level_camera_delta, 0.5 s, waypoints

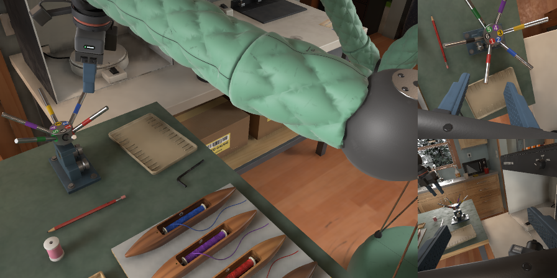R 140 320 1145, -92 7 -38, -38 -2 92, 110. L -237 378 650, -25 96 9, -14 -13 98, 50. Camera 643, 0 64 77, 100 0 0

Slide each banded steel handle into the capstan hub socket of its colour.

R499500499500500500500 L505490497499500497500
